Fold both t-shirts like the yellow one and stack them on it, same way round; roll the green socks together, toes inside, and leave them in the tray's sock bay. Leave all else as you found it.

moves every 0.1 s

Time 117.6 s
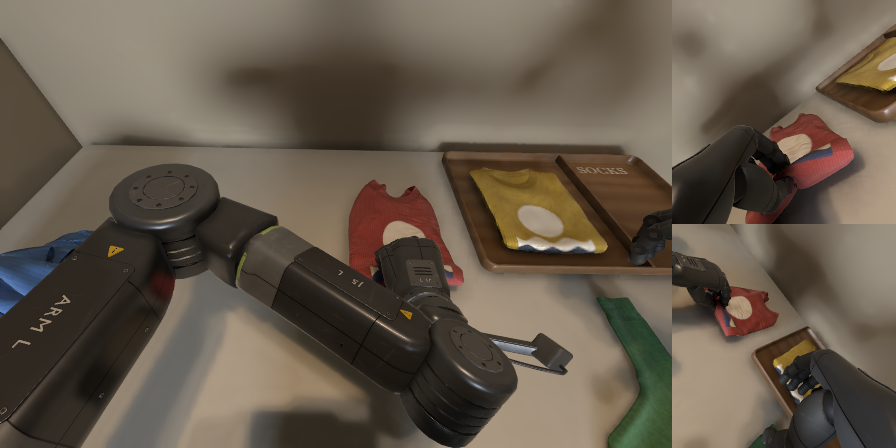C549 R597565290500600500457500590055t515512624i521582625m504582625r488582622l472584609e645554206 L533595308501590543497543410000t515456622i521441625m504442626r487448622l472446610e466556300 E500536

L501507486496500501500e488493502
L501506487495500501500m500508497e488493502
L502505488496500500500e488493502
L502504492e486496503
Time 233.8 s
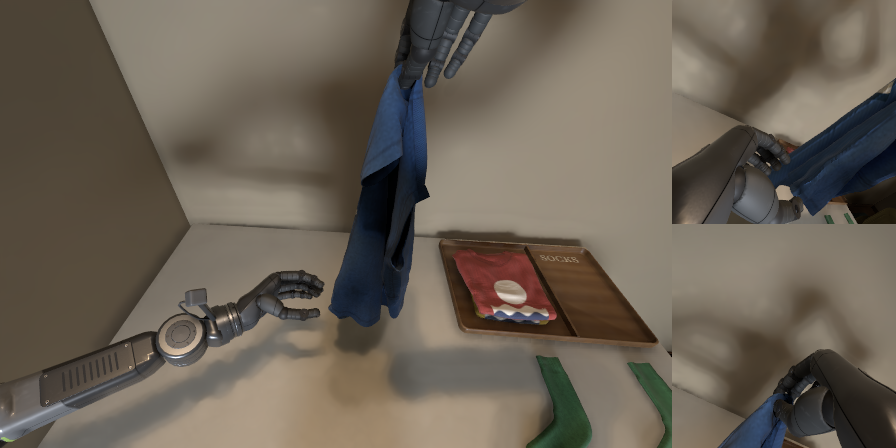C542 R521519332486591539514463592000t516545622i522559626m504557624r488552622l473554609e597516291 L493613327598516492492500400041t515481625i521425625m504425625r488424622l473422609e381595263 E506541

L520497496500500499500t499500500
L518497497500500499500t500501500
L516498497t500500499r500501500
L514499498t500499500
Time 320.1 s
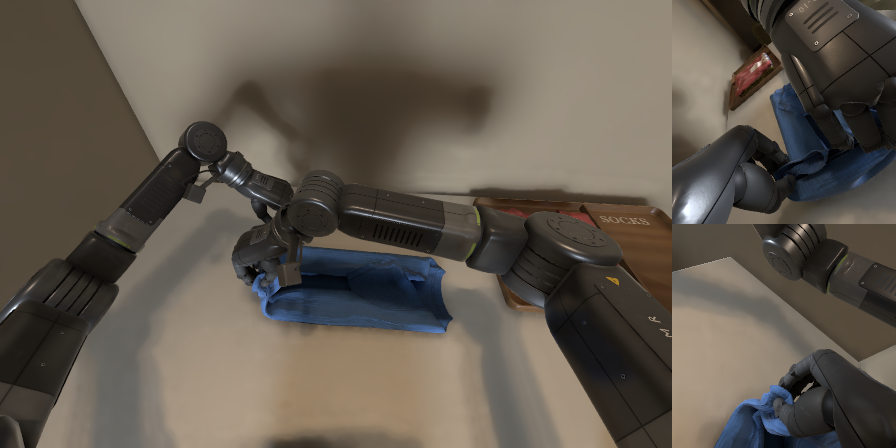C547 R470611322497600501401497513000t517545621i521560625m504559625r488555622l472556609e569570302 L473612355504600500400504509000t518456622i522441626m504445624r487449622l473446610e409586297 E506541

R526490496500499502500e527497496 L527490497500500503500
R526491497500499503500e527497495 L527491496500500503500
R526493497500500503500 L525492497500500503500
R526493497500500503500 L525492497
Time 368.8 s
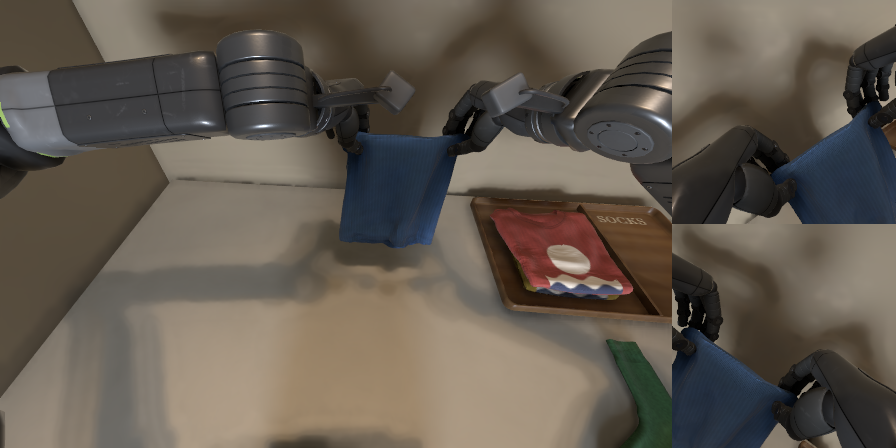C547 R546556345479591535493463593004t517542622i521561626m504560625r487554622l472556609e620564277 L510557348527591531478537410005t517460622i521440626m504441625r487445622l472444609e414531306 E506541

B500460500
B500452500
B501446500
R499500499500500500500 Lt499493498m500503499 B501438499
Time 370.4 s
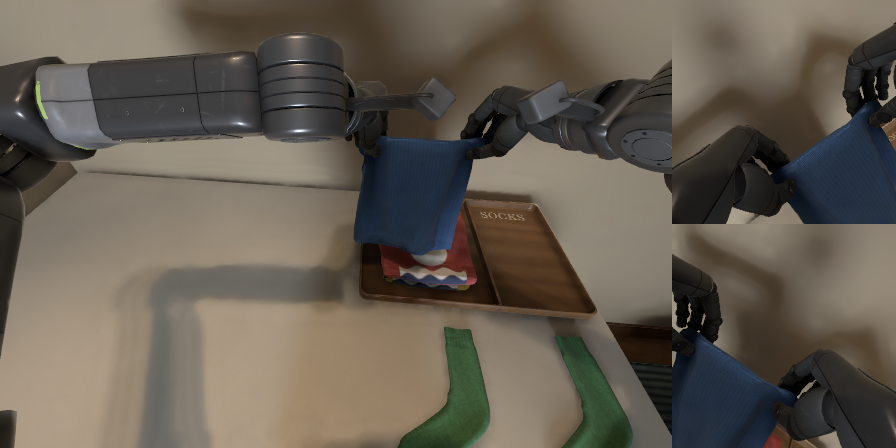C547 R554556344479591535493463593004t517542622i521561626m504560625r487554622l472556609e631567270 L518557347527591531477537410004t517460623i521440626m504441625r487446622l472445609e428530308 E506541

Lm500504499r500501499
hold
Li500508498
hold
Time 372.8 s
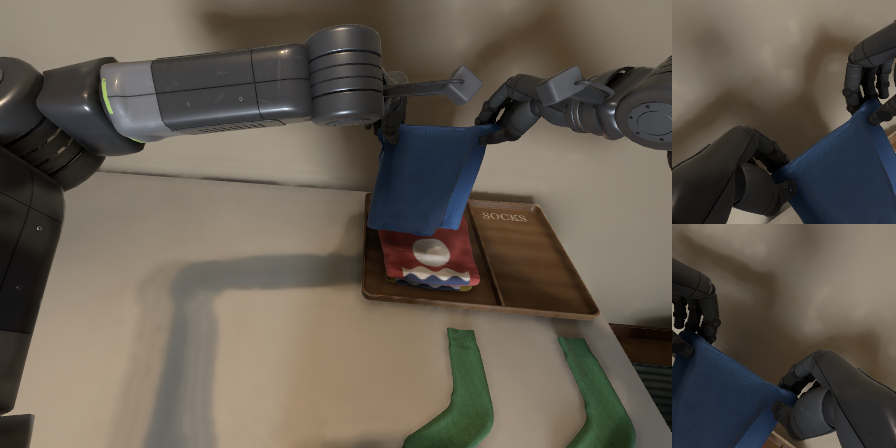C547 R564556355479591537494461592004t517542622i521561626m504560625r487554622l472556609e634567269 L528557357527591532478538410004t517460623i521441626m504442625r487447622l472446609e440532311 E506541

R517503524 L516500525t500489496i499509497m500505498
R516503525501500500500 L516500526502500500500t500487495i499511496
R516503526 L515501527t500484494i499512496m500506498
R515503526502500500500 L514501527t501482493i500513495m501506497
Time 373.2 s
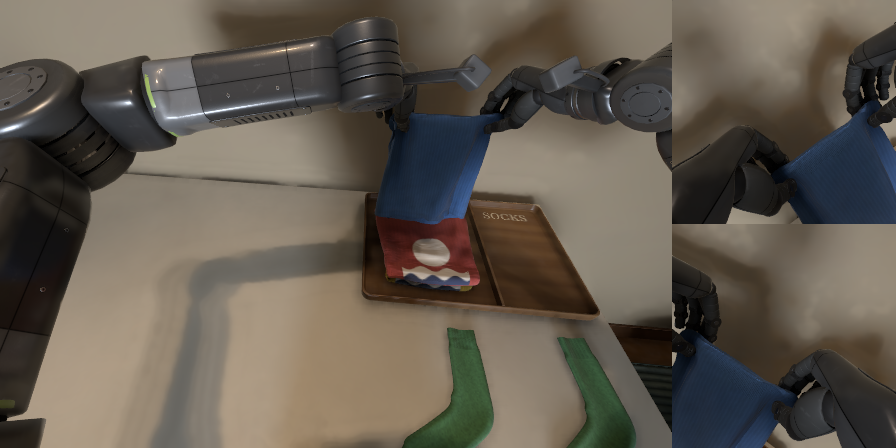C547 R569556365479590538494460592004t517542622i521561626m504560625r487554622l472556609e632568271 L533557368527590534478540411003t517460623i521441626m504442626r487447622l472446609e446533312 E506541

R515503528 L514501529501500499500t501480492i500515495m501507497
R514504529 L514502530t501479491i499516494m501508496
R514504529501500501500 L513502530501499499500e490505500
R513504529 L513502530r500501500l500501500
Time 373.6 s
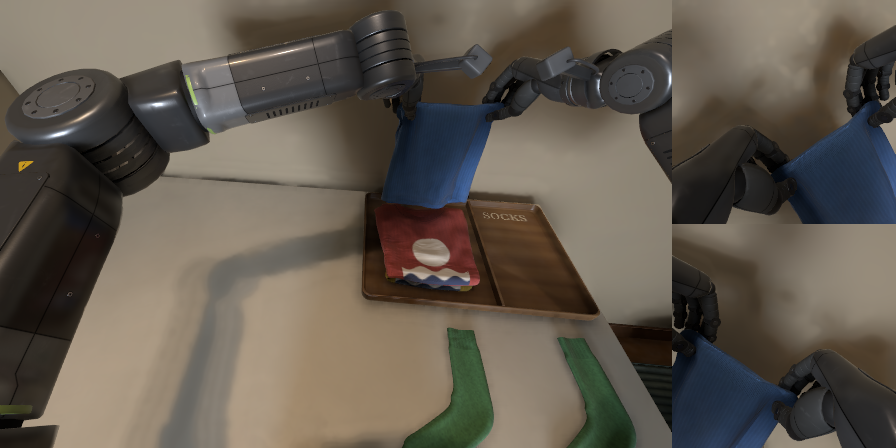C547 R574557376479590539494459591004t517542622i521561626m504560625r487554622l472556609e628567275 L538557379527590534479540411003t517459623i521440626m505442626r487447622l472446609e454535313 E506541

R512504527 L512503529
R511505526 L510504527501500500500
R509506524 L508504526
R507506522m500492497 L507505523
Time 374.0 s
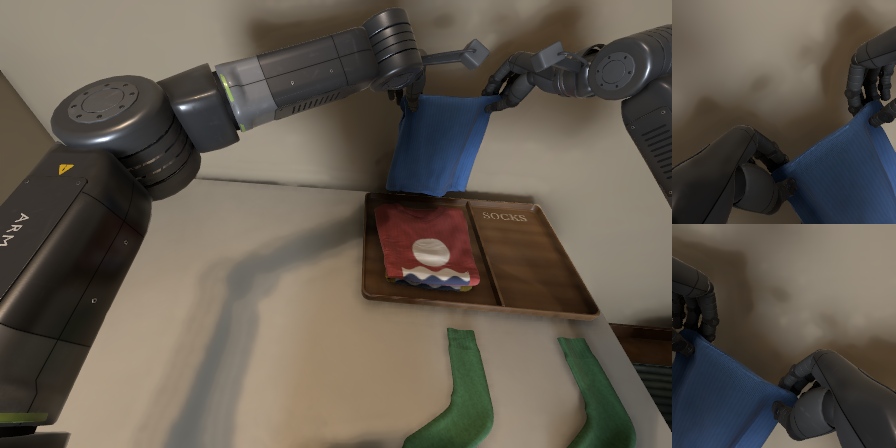C547 R578558387478589539494458591004t517542622i521561626m504560625r487554622l472556609e623566281 L542559390527590535479541411003t517459623i521440626m505442626r487448622l472447609e462537313 E506541

R506508518 L506507520
R505511516501501500500 L505509517
R504513513i499483494 L505512515t500486494i500513495m500506497
R503514511e481494516 L504513513t500488496i500511496m500506498
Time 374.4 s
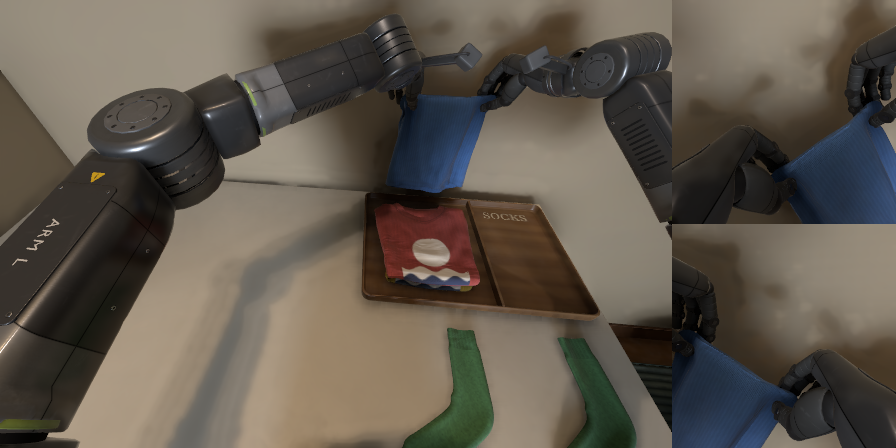C547 R579561394479589540495458590004t517542622i521561626m504560625r487554622l472556609e619566284 L543562397527590535479541411003t517459623i521440626m505442626r487448622l472447609e468540313 E506541

R503511506 L503510508t499492497i500509497m500505498
R502505502l500499500
Rt501518492
hold
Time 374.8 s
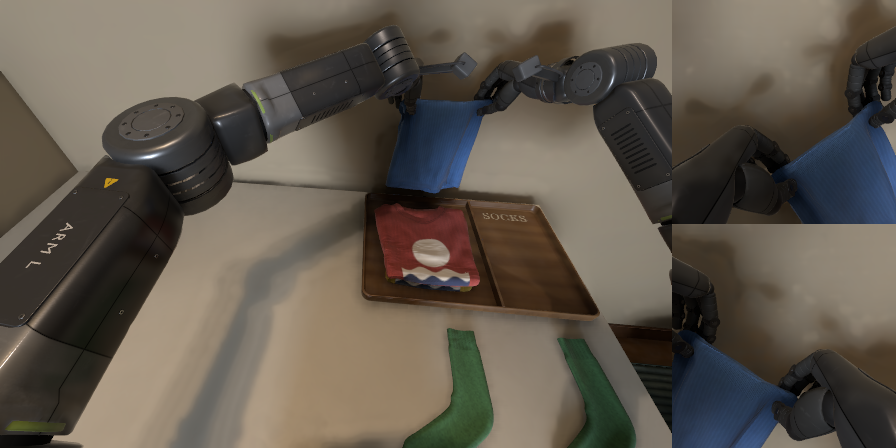C547 R580564396479589540495458590004t517542622i521561626m504560625r487554622l472555609e618567284 L544565399528589535479541411004t517460623i522440626m504442626r487448622l472447609e469541313 E506541

Lt499491497
hold
R502502500
R503503500
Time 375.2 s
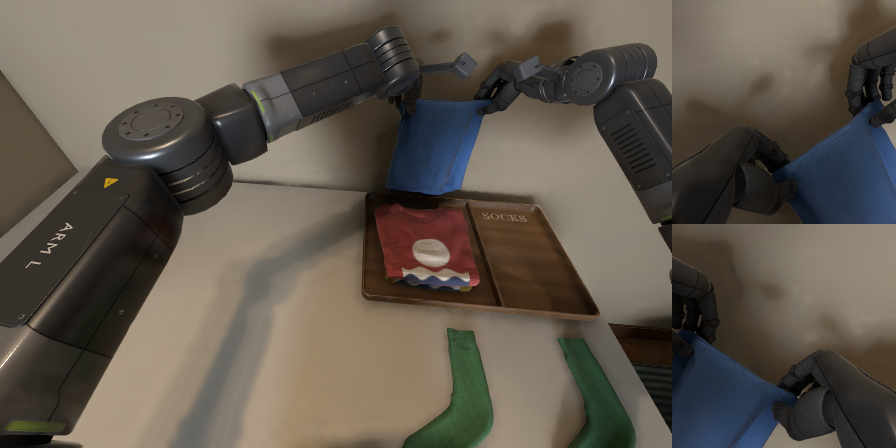C547 R580564396479589541495458590004t517542622i521561626m504560625r487554622l472555609e618567284 L544565399527589535479541411004t517460623i522441626m504442626r487448622l472447609e469541313 E506541

R503504500
R503504500
hold
hold
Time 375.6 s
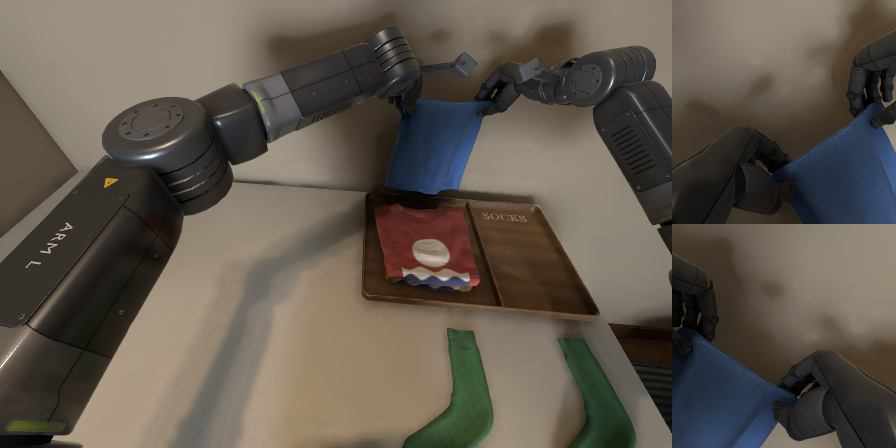C547 R580565396479589541495458590004t517542622i521561626m504560625r487554622l472555609e618567284 L544564399527589535479541411004t517460623i522441626m504442626r487448622l472447609e469541313 E506541

hold
hold
hold
hold
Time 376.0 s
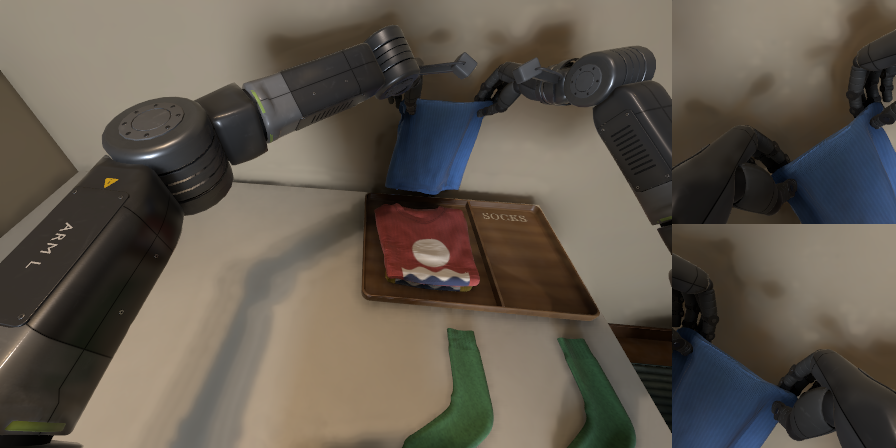C547 R580565396479589541495458590004t517542622i521561626m504560625r487554622l472555609e618567284 L544564399527589535479541411004t517460623i522441626m504442626r487448622l472447609e469541313 E506541

hold
hold
hold
hold
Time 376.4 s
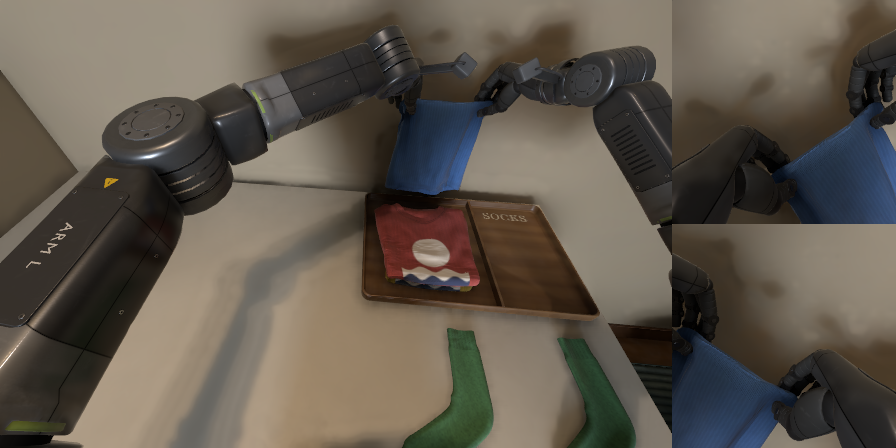C547 R580565396479589541495458590004t517542622i521561626m504560625r487554622l472555609e618567284 L544564399527589535479541411004t517460623i522441626m504442626r487448622l472447609e469541313 E506541

hold
hold
hold
hold
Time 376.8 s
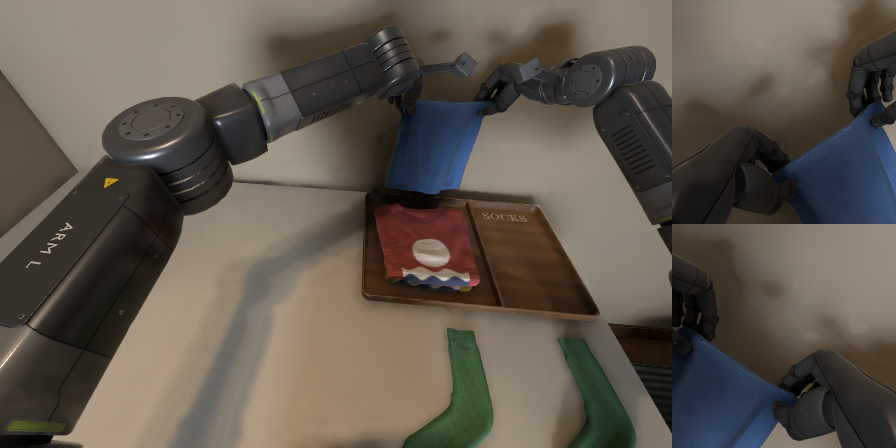C547 R580565396479589541495458590004t517542622i521561626m504560625r487554622l472555609e618567284 L544564399527589535479541411004t517460623i522441626m504442626r487448622l472447609e469541313 E506541

R502506499 L501505500
R502511498 L501510500
R501515497 L501513499
R501514496 L501513497
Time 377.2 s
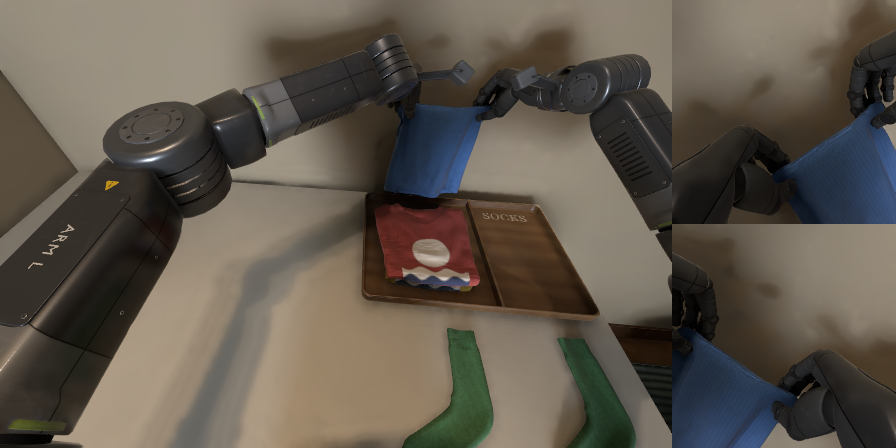C547 R580567396479589541495457590004t517542622i521561626m504560625r487554622l472555609e619569283 L543567399527589535479542412004t517460623i522441626m504442626r487448622l472447609e468543313 E506541

R501514495 L501513496e465503503
R501513494 L500513495
R501513492 L501512493
R501513490 L501513491500500500500
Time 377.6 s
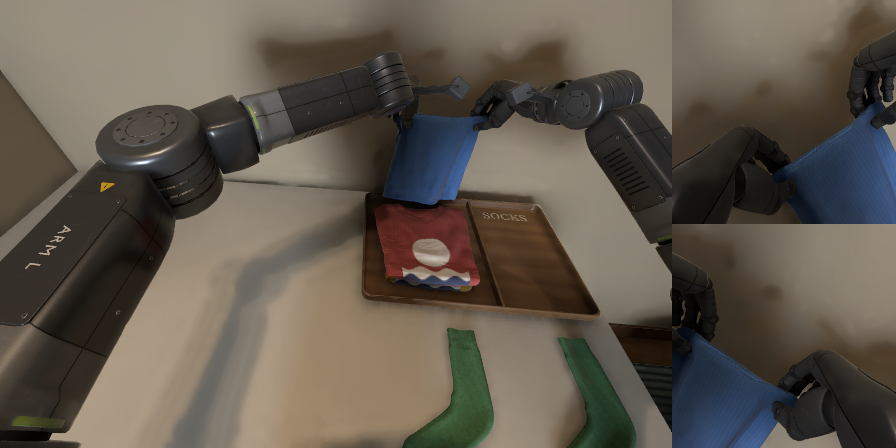C547 R580572393479589541495458590004t517542622i521561626m504560625r487554622l472555609e621572281 L543572396528589535479542412004t517460623i522441626m504442626r487448622l472447609e465544314 E506541

R501513489 L500512490
R501512487 L500511488
R501511485 L501509486
R501510484 L500509485500500500500
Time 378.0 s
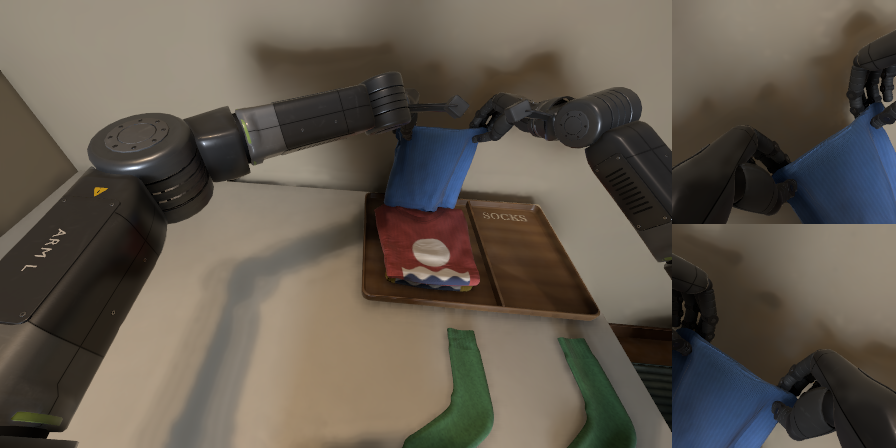C547 R579576389479589541495457590004t517542622i521561626m504560625r487554622l472555609e624575277 L543576392528589536479542412004t517460623i522441626m504442626r487448622l472447609e461546314 E506541

R501509483 L500508484501500500500
R500509483501500501500 L500508484
R500510482 L500508483501500499500
R500511482 L500510483501500499500
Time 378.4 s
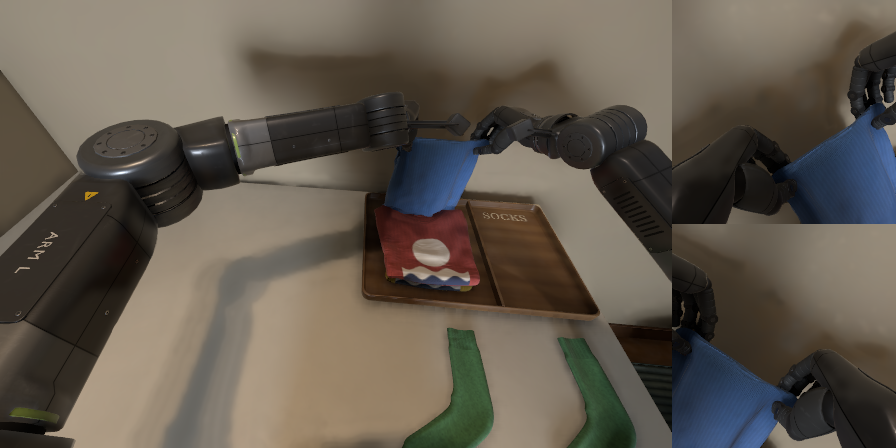C547 R579579382479588542495456590004t517542622i521561626m504560625r487554622l472555609e628578271 L542579384528588537480543412004t517460623i522441626m504442626r487448622l472447609e457548315 E506541

R500512483501499500500 L500511484501500500500e465505499
R501513483 L501512484501500500500e466504498
R501515483501500501500 L500513484502499500500
R501515483501500501500 L500514484
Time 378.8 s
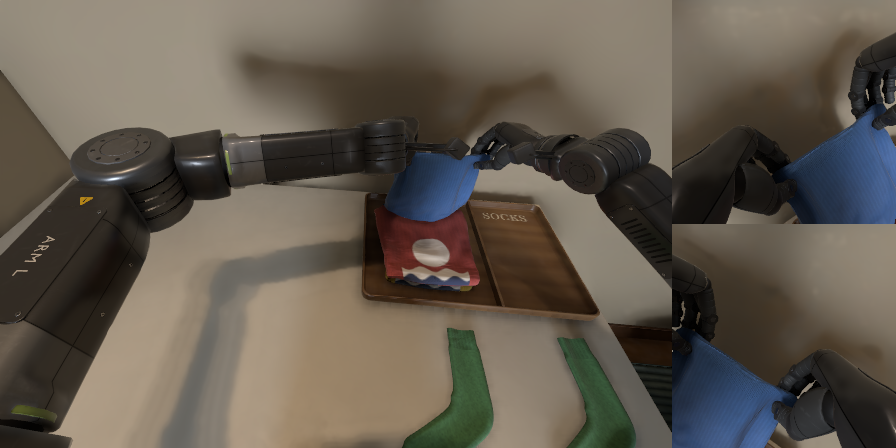C547 R578584375479588543495455589004t517542622i521561626m504560625r487554622l472555609e631580265 L541583378529587539480545413004t517460623i522441626m504442626r487448622l472447609e454551315 E506541

R500516483501500501500 L500515484501500500500
R501516483501500500500 L500514484501500500500
R500516483502500500500 L500514484501500500500
R500516483e496507502 L500515484502500500500
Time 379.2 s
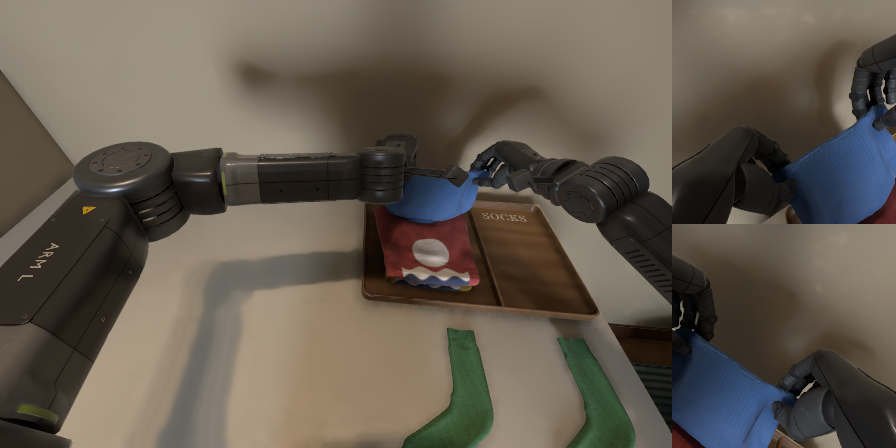C547 R578589369479586546496453588004t517542622i521561626m504560625r487554622l472555609e634583258 L541589371529587541481547414004t517460623i522441626m504442626r487448622l472447609e452555315 E506541

R501516483501500501500 L500515484502500499500
R501517483501500501500 L500516483e468509496
R501517484 L500515484501500500500
R500517484501500500500 L500515485
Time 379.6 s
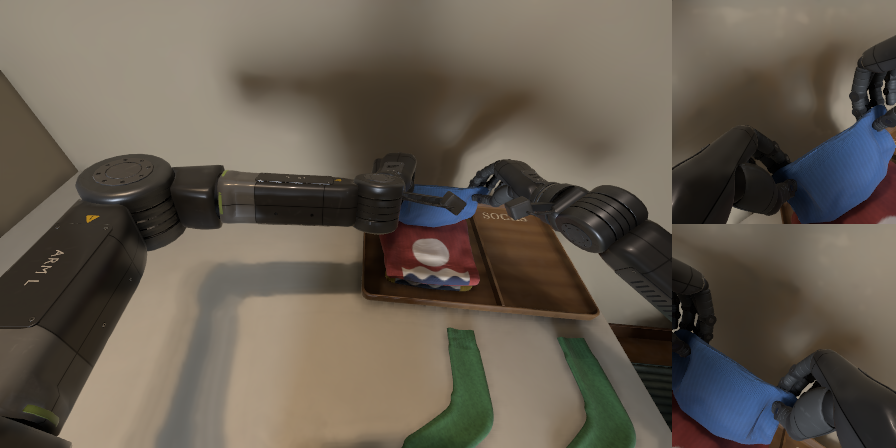C547 R577594362478585547496451587004t517542622i521561626m504560625r487554622l472555609e637584251 L540594365530585543481549415004t517460623i522441626m504442626r487448622l472447609e450558315 E506541

R501517484 L500516485
R501517484 L500516485
R501516484 L500515485
R500517484 L500515485
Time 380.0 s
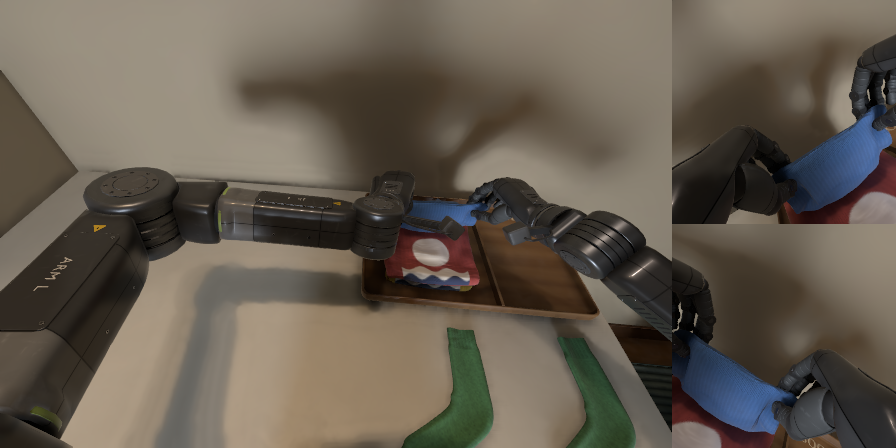C547 R576600356479585548496450587004t517542622i521561626m504560625r487554622l472555609e638586246 L540600359529585543481549415004t517460623i522441626m504442626r487448622l472447609e449563314 E506541

R501517485 L500515486e472507495
R501516486 L500515486e472506495
R501516486 L500514486e472507495
R501516486 L500514486e472508495
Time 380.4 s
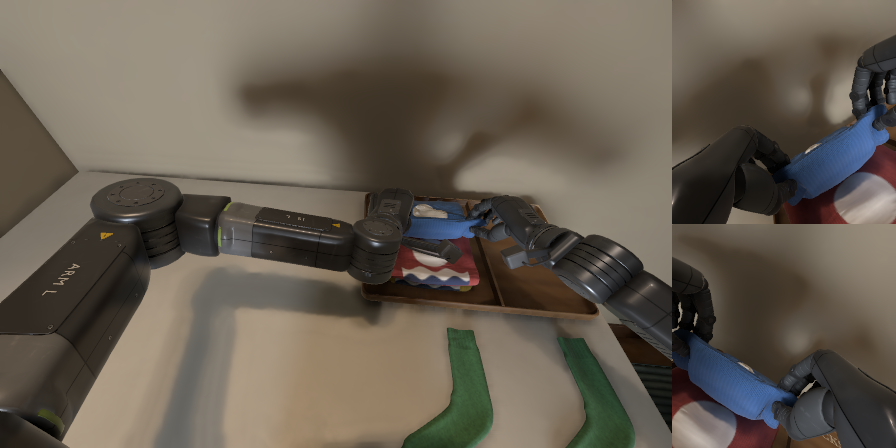C547 R576606350479585548496450587004t517542622i521561626m504560625r487554622l472555609e639587241 L539605353529585543481549415004t517460623i522441626m504442626r487448622l472447609e449566314 E506541

R501515486 L500514487e473508495
R501514486 L501513488e473507495
R501514487499500500500 L501513488e473506495
R502515487 L501512488499500500500
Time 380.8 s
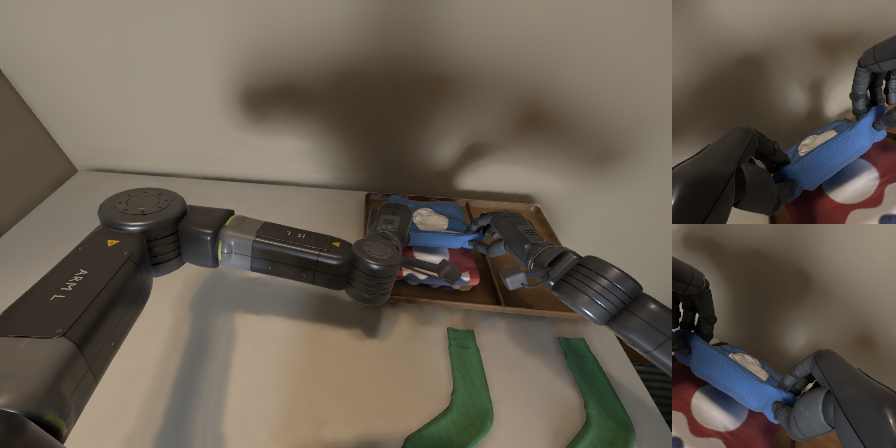C547 R575610345479585547496451587004t517542622i521561626m504560625r487554622l472555609e640588236 L539610348529585543481549415004t517460623i522441626m504442626r487448622l472447609e449570313 E506541

R501514488498500500500 L500512488498500500500
R501513488 L500511489498500501500
R501511489498499500500 L500511489
R502511488498499500500 L501510490499500501500
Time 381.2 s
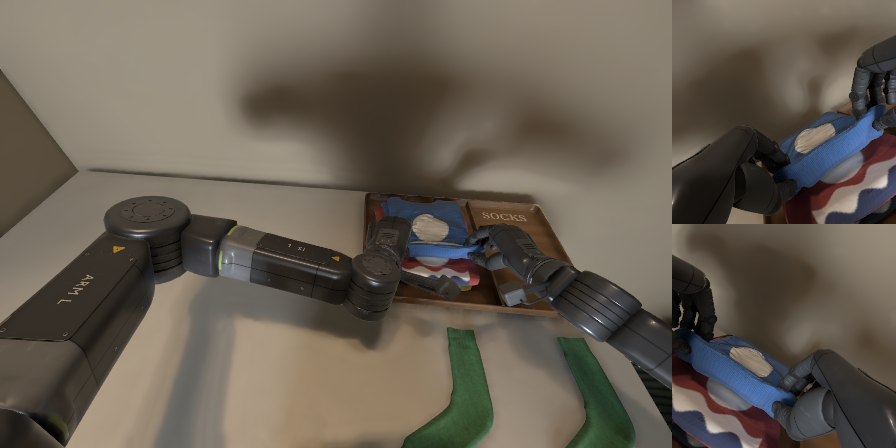C547 R575614341479586545496453588004t517542622i521561626m504560625r487554622l472555609e641588233 L538614343529587541481547414004t517460623i522441626m504442626r487448622l472447609e449573312 E506541

R502511488498500500500 L500509490498500501500
R502511489498500500500 L500509490498501501500
R501510490498500500500r500499500 L500508490498501501500
R501509491498500500500 L501508491498500501500e473498497
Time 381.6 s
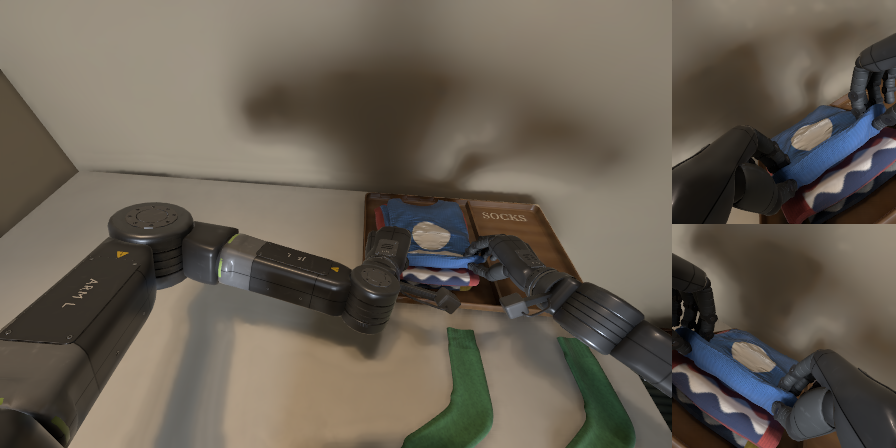C547 R575618336479588543495455589004t517542622i521561626m504560625r487554622l472555609e641587230 L538617339528588538480545413004t517460623i522441626m504442626r487448622l472447609e449575312 E506541

R502506494 L501505495
R503504497
hold
hold
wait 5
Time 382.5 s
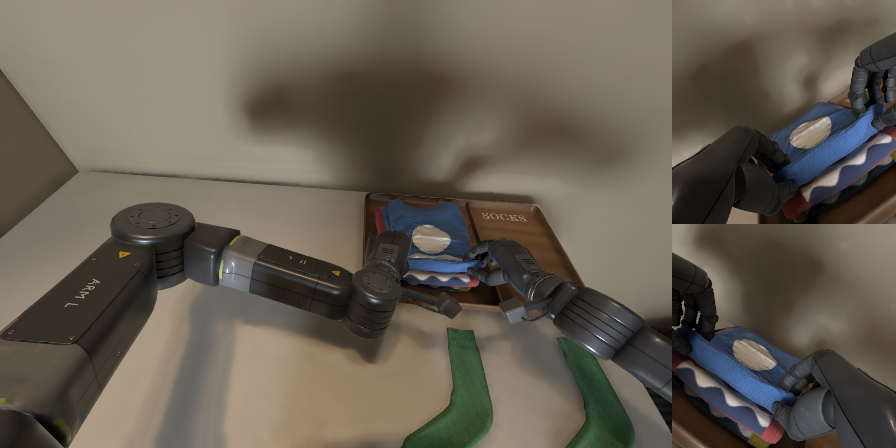C547 R575619335479588542495456590004t517542622i521561626m504560625r487553622l472555609e641587230 L538618338528588537480544412004t517460623i522441626m504442626r487448622l472447609e450575312 E506541

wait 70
R502502498497499500500 L501501499497501501500t499491497
R502501497494499499500t500512496i499487496m501494498r500502500l500502500 L501500498494501502500t499494499i499507498m500503499r500499500l500498500
R502501495490498499500t498498500i499496498m500500499r500507500l500507500 L501499496491502503500t498503500i499500499m500497499r500492500l500493500
R502501493488498499500t498492502i500499499m500501500r500508500l499508500 L500500495489502503500t498505500m500498499
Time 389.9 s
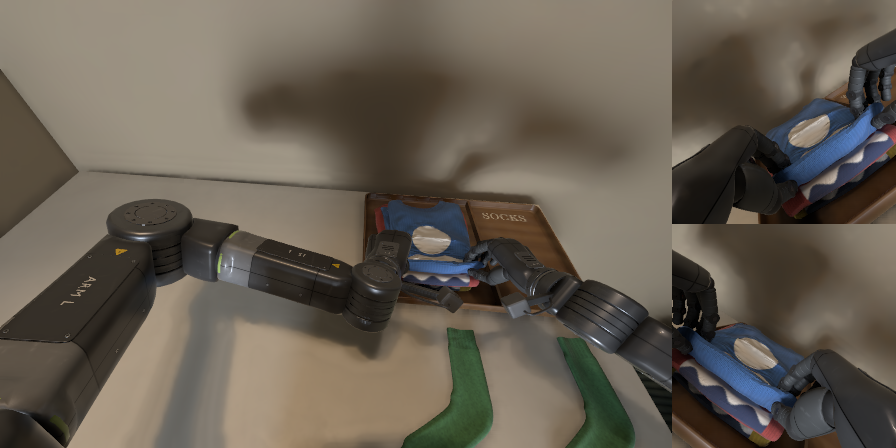C547 R574618334479591535493463593005t517540623i521561626m504560626r487556622l472557609e642584232 L538618336526591531478537410006t517462624i521440626m504441626r487445622l472444609e449573312 E506541

R503500492487498498500t498486502i500506499m500507500r500511500l500509500 L500498494488502504500t498511500i500494499m500493499r501489500l500491500
R503499491486498498500t498492502i500502500m500503500r500504500l500504500 L500497492487502505500t499506500i500498500m500498500r501496500l500495500e471483500
R502499488486497498500t499490501i500507500m500507500r500506500l501507500 L500497489487503504500t499509500i500493500m500493500r500493500l500492500e472483500
R502499486487497499500t500498500i500501500m500501500r500502500l500503500 L500497488488503504500t500503500i500497500m500497500r500497500
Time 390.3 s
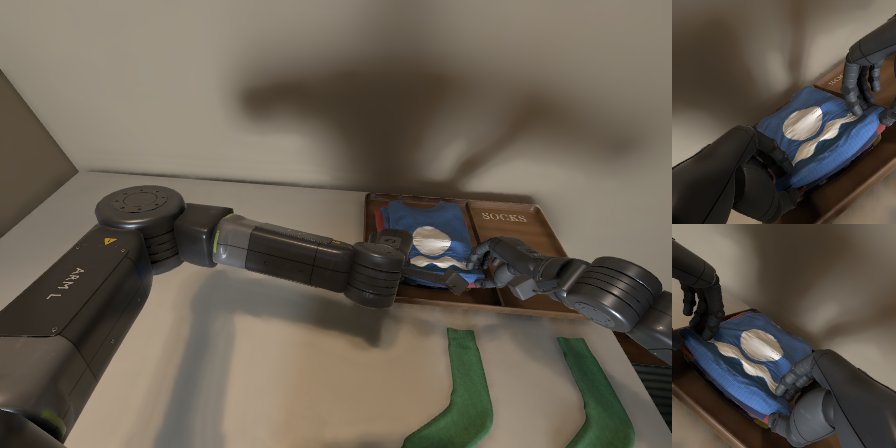C547 R575617330481597517490481598022t515528625i521565626m504565626r487565622l472566609e644579235 L537617333522597513473519406020t515471624i521436625m504436625r488436622l472435609e449568313 E506541

R501499484489498499500t500496500i500504500m500504500r500505500l500506500 L500497486490502503500t500505500i500495500m500495500r500494500l500493500
R501498484491498499500t500500499i500501500m500501500r500502500l500502500 L500495485492501503500t500502500m500498500r500497500
R501497482t500497500i500504500m500503500r500504500l500504500 L499495483t500503500i500497500m500497500r500496500l500496500
R502494482t500499500i500501500m500501500r500501500l500501500 L499493483t500502500i500497500m500498500r500497500
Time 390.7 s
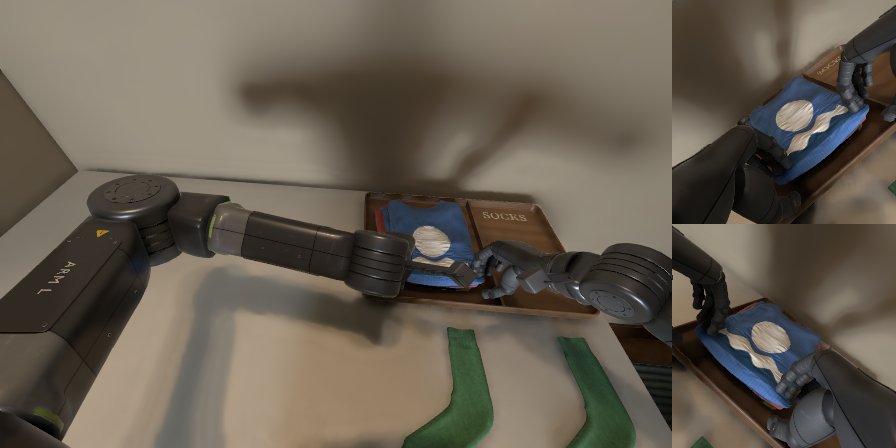C547 R575615323483598505487493599028t515525624i521568625m504569626r487569622l472571609e645576235 L536614326518598502471508405029t515475624i521431625m504431625r488430622l472428609e449565314 E506541

R503489482501500501500t500496500i500504500m500504500r500504500l500504500 L499486484501500499500t500503500i500497500m500497500r500497500l500497500
R503483485503501501500t500498500i500502500m500502500r500502500l500502500e500496509 L499479487503500499500t500503500i500497500m500497500r500497500
R504476488504501501500t500496500i500504500m500504500r500504500l500505500e499498511 L499473491504499499500t500504500i500497500m500496500r500497500l500496500
R503471492505500502500t500499500i500501500m500501500r500501500l500502500 L500471493505499499500
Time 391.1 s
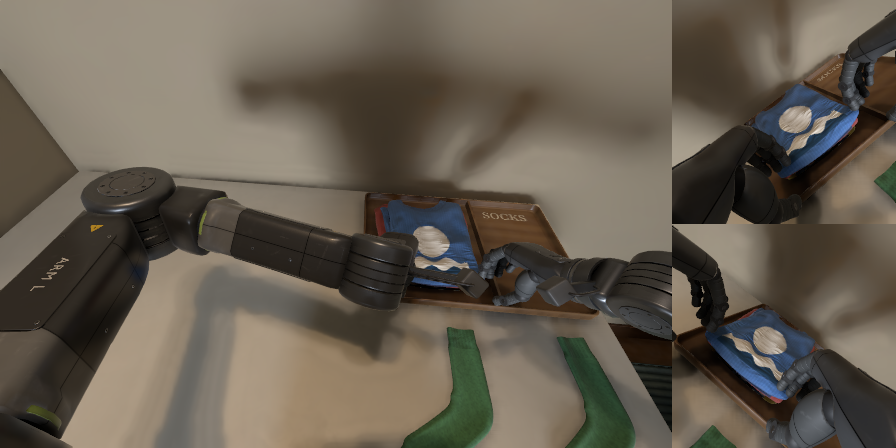C547 R575609318483598508488490599034t515522625i521571625m504572626r487572622l472574609e648567230 L535608321520598505471510405035t515478624i521428625m504428625r488427622l472426609e449561315 E506541

R503474494504500502500t500497500i500503500m500503500r500503500l500503500 L501473496504499499500t500503500i500498500m500498500r500498500l500497500
R503480495503500502500l500502500 L501479497503500499500i500498500m500499500e469485497
R502490497 L501488499r500499500
Ri500501500
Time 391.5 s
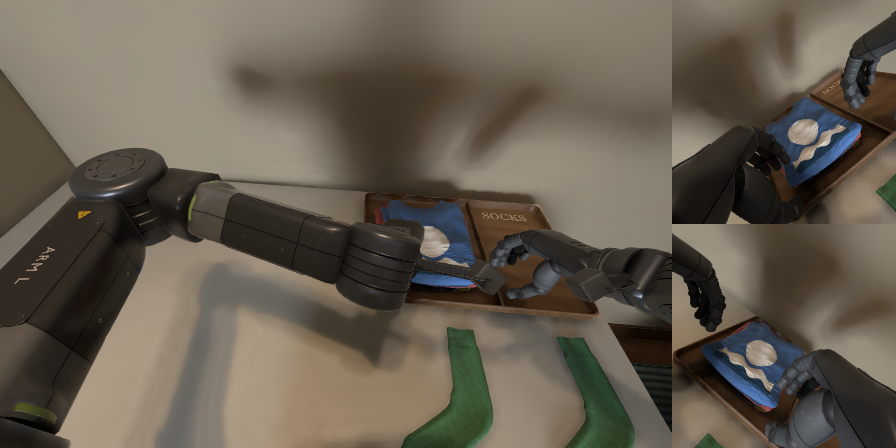C547 R575598316482597514489484598041t514519625i521575625m504575626r487575622l472578609e649562227 L535597319521597510472516405041t514482624i521425625m504425625r488425622l472422610e450556315 E506541

hold
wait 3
L502502501
R501502499 L503503502
L504503502
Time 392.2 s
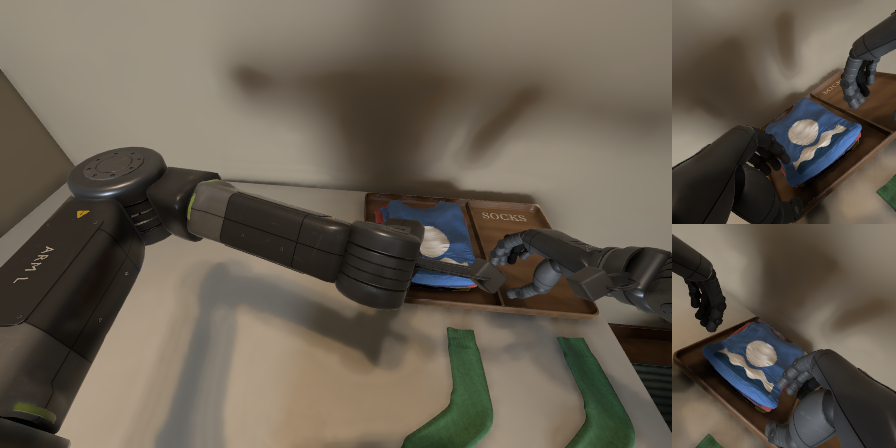C547 R575598316482597513489484598041t514519625i521575626m504575626r487576622l472578609e649563227 L535597320521597510472516405042t514482624i521424625m504425625r488424622l472422610e450556315 E506541

hold
L502502500
hold
hold
R502507510498499501500 L503505513498500501500
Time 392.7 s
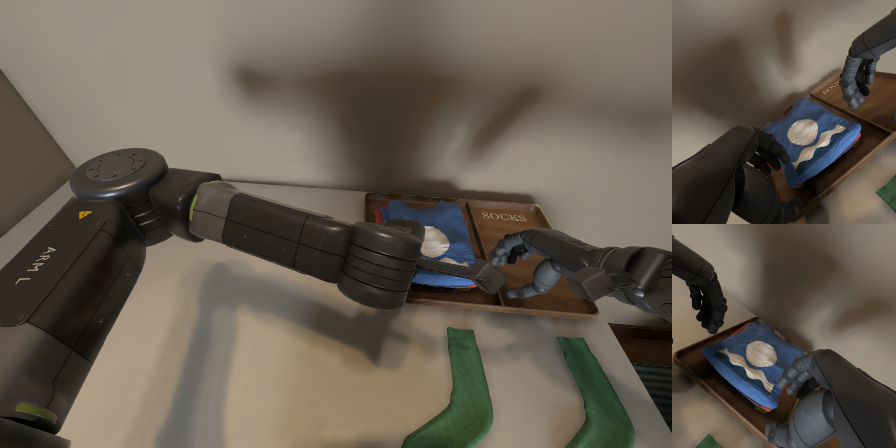C547 R575598317482597513489484598041t514519625i521575626m504575626r487576622l472578609e649563227 L535598320521597510472516405042t514482624i521424625m504425625r488424622l472422610e450556315 E506541

R500511523496499500500 L505509525497500501500
R498514532495499500500 L506512533496500501500
R498516533495499500500 L506514533496501501500
R500518528496499500500 L505516530496501502500e469503496
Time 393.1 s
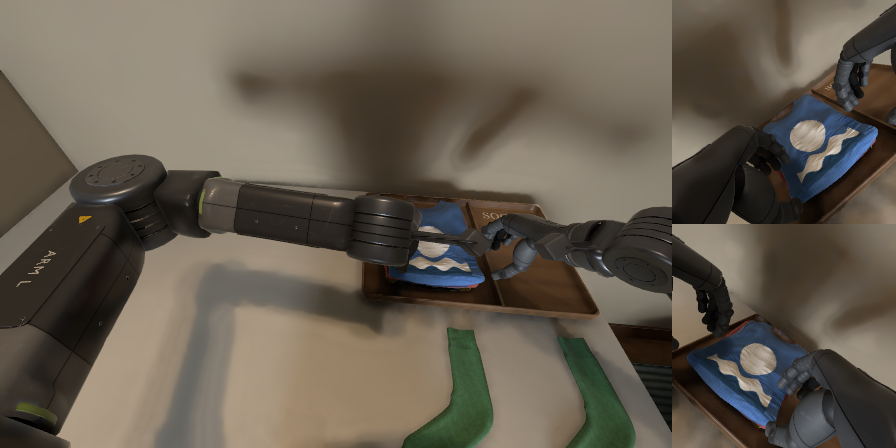C547 R574602329482598507488490599041t514519625i521575626m504575626r487576622l472578609e645574239 L537602332519598504471510405042t514482624i521424625m504425625r488424622l472422610e449558315 E506541

R501519524496499499500 L504518525496501502500
R502521518496499499500 L504519519496501501500
R503523515496499499500 L503522516496501501500
R503525510496499500500 L503523512497500501500
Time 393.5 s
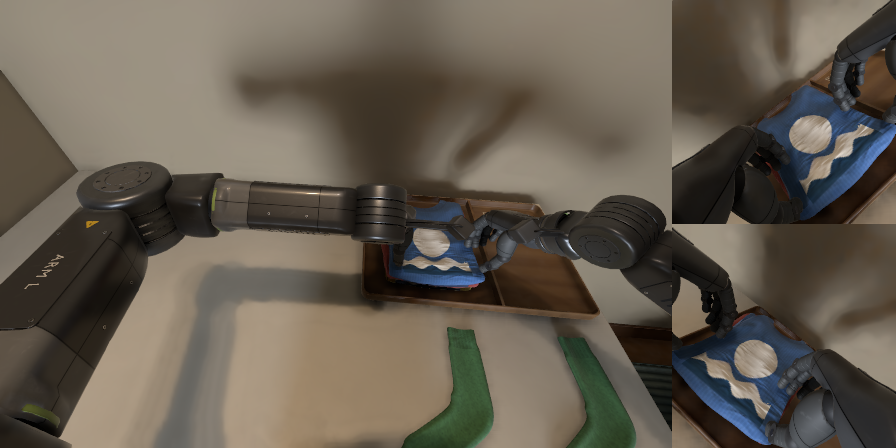C547 R574610336483599502487496599041t514519625i521575626m504575626r487576622l472578609e640580247 L537610339517598498470504405042t514482624i521424625m504425625r488424622l472422610e449561314 E506541

R502525507 L502523508498500501500
R502524502 L502522503
R502522500 L501521501
R502519499 L501518500
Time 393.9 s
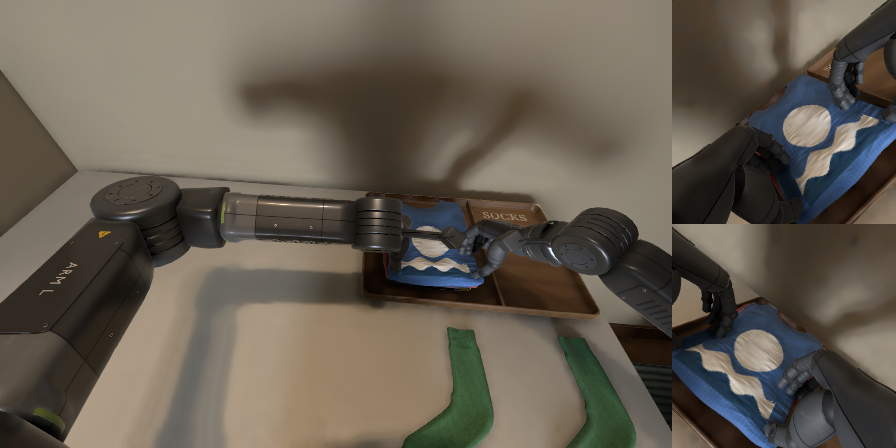C547 R574618337483599500486497599041t514519625i521575626m504575626r487576622l472578609e639583248 L537618340517599497470502405042t514482624i521424625m504425625r488424622l472422610e450565314 E506541

R502517499 L501515501e473505495
R502513499 L502512501e473502496
R502510499 L502509500
R501508499t501499500 L502507500499500500500
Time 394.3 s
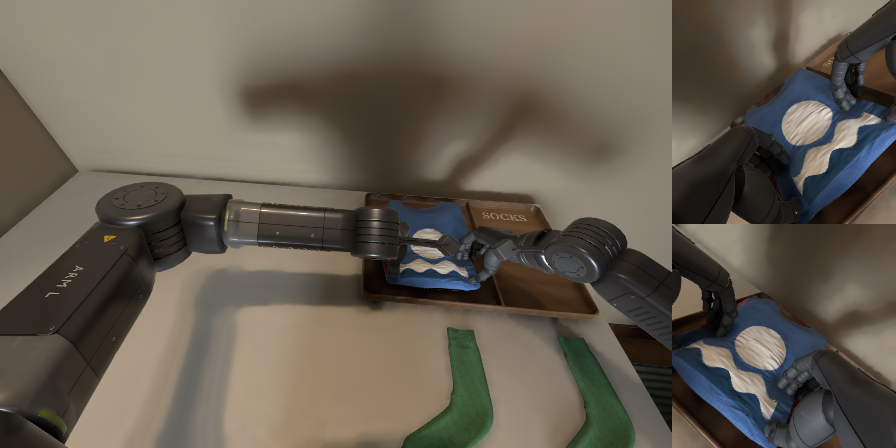C547 R574622338483599501487497599041t515519625i521575626m504575626r487576622l472578609e638585248 L538622341517599497470503405042t515482624i521425625m504425625r488424622l472422610e450567314 E506541

R501506499m500501500 L501505500t501500501m500499501
hold
hold
R502504499m500501500
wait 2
Lt499500499
Lm499498500
Rr500500499
Lm500498501
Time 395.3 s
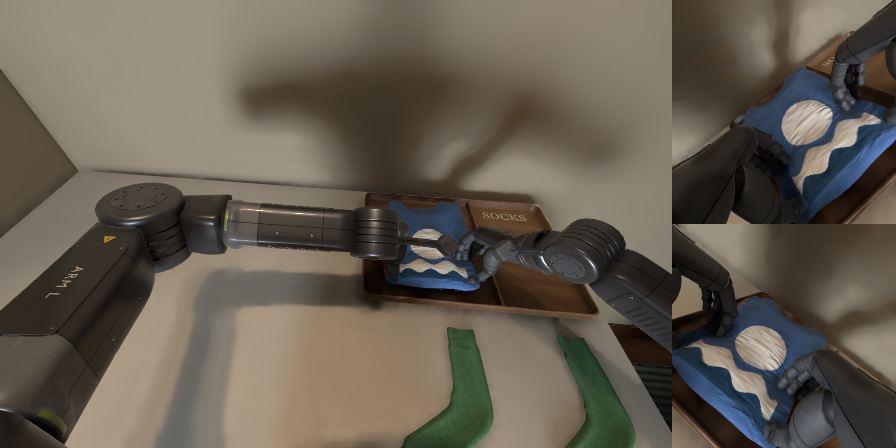C547 R574622338483599501487497599042t515518625i521575625m504575625r487576621l472578609e638585248 L537622341517598497470502405042t515482624i521425625m504425625r488424622l472422610e450568314 E506541

hold
Rm501501500
Rt500500499
Li499501500
Lt500500501
hold
Rm499501500
Rt500501501m499501501
hold
Li501500500
Ri499501499
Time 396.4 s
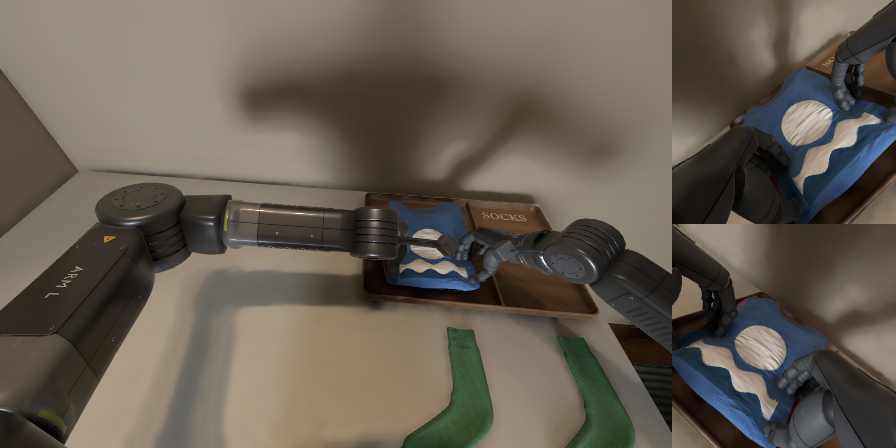C547 R574622338483599501487497599042t515519624i521575625m504575625r487576621l472578609e638585248 L537622341517598497470502405041t515481625i521425625m504425625r488424622l472422610e450568314 E506541

hold
Lt499501499
Li500499500
Ri500500501 Lm499498501
hold
Rm500501500
Ri501500500
R502502499 L502502500
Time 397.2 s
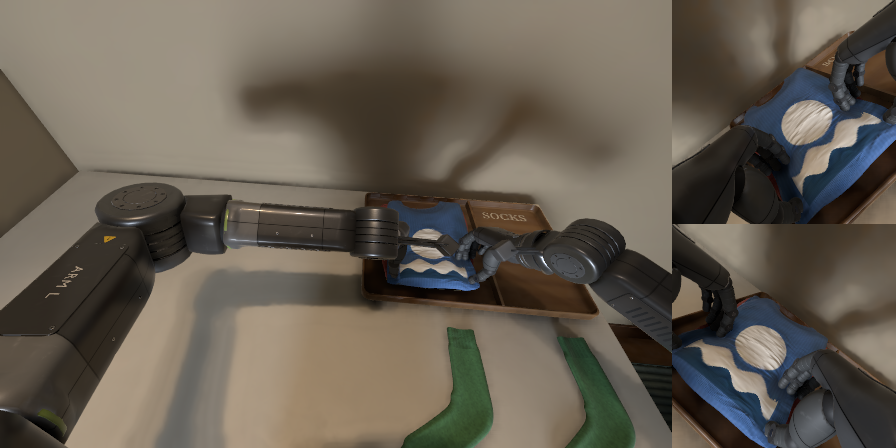C547 R574622338483599501487497599042t515519625i521576625m504576625r487576621l472578609e638585248 L537622341517598497470502405042t515482624i521425625m504425625r488424622l472422610e450568314 E506541

R502496499i501500500 L502495500t500500501m500498501
R502490499t500499500 L502487500i500500501
R501484499i500499500 L501480500
R502481499 L500477500m500498500r500499500
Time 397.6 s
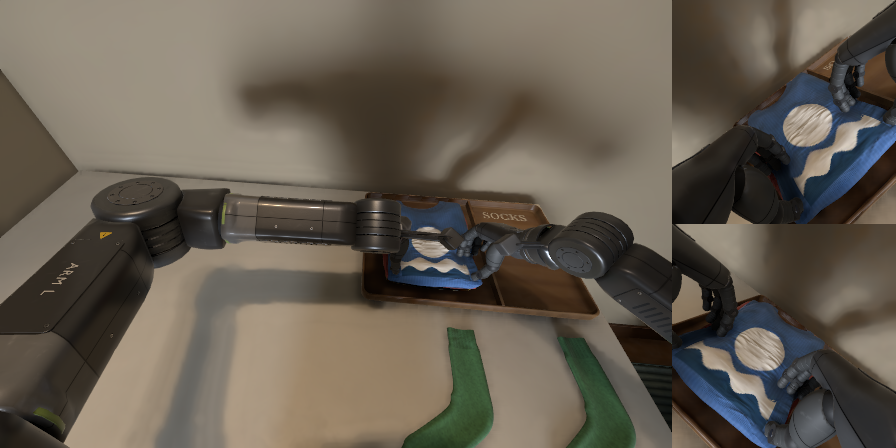C547 R574618337483599500487497599043t515518625i521576625m504576625r487576621l472578609e638584248 L537617340517599496470502405043t515482625i521424626m504423626r488424622l472422610e450565314 E506541

R503479499m500499500 L497474500501501500500i500500499m500500499
R506478498500499500500t500499500i500501500m500501500r500501500l500501500 L492473499503503500500t500501499i500499499r500498500l500499500e460481496
R510476499501499499500 L485473498504506501500r500499500
R515476498501499498500t500498500i500502500r500502500l500502500 L479475497505507501500t500502500i500498500m500499500r500498500l500498500
